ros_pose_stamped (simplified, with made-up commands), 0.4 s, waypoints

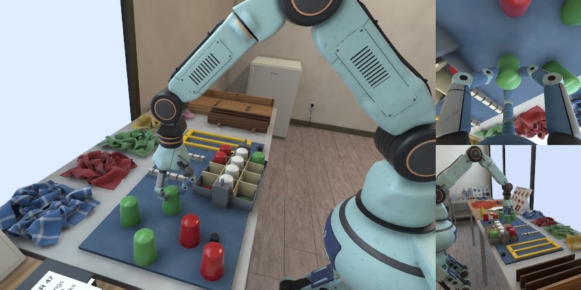R 503 51 881, 0 0 -100, 93 36 0, 38, tips 0 -27 146, 23 14 146, -24 14 146. Base. Camera 265 562 1331, 20 -86 -47, -96 -26 8
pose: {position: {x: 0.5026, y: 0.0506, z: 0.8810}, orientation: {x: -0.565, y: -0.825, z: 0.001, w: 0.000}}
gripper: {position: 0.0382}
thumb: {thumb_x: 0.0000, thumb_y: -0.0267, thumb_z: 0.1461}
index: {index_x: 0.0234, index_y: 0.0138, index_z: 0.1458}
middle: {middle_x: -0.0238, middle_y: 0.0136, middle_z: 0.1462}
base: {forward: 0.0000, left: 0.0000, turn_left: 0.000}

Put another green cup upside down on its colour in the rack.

pose: {position: {x: 0.4940, y: 0.0411, z: 0.9321}, orientation: {x: -0.567, y: -0.824, z: 0.001, w: 0.000}}
gripper: {position: 0.0232}
thumb: {thumb_x: 0.0000, thumb_y: -0.0181, thumb_z: 0.1429}
index: {index_x: 0.0130, index_y: 0.0073, index_z: 0.1415}
middle: {middle_x: -0.0126, middle_y: 0.0066, middle_z: 0.1418}
base: {forward: 0.0000, left: -0.0002, turn_left: 0.000}
